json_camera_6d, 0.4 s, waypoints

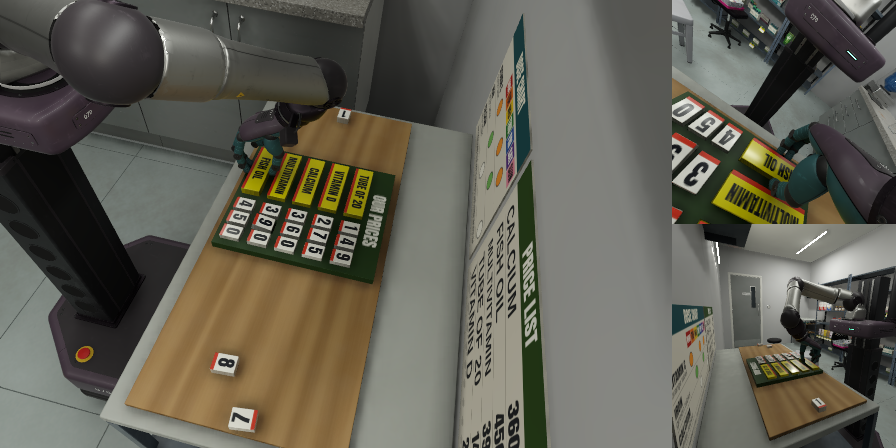R -149 -113 881, -8 62 78, -97 -23 9, 34, tips 16 22 124, 24 71 126, 6 72 125, -11 43 56, -22 41 51. Base. Camera 682, 7 -61 -79
{"arm": {"position": [-0.149, -0.113, 0.881], "rotation": [-0.232, 0.751, -0.618, -0.969, -0.230, 0.085], "gripper": 0.034, "thumb": [0.016, 0.022, 0.124], "index": [0.024, 0.071, 0.126], "middle": [0.006, 0.072, 0.125], "ring": [-0.011, 0.043, 0.056], "little": [-0.022, 0.041, 0.051]}, "base": [0.000, 0.000, 0.000]}

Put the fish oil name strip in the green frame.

{"arm": {"position": [-0.150, -0.113, 0.881], "rotation": [-0.233, 0.751, -0.618, -0.969, -0.231, 0.086], "gripper": 0.040, "thumb": [0.015, 0.019, 0.124], "index": [0.024, 0.074, 0.125], "middle": [0.006, 0.075, 0.125], "ring": [-0.011, 0.043, 0.055], "little": [-0.021, 0.041, 0.051]}, "base": [0.000, 0.000, 0.000]}
